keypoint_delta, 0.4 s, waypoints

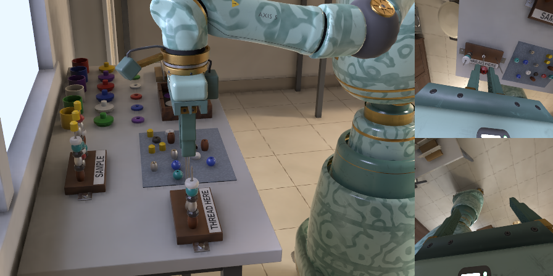R 128 243 1639, 0 100 0, -2 0 100, 110. L -32 384 758, 0 100 0, -14 0 99, 18. Camera 520, 0 44 90, 100 1 0

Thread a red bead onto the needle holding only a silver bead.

L500503500502501482497501517
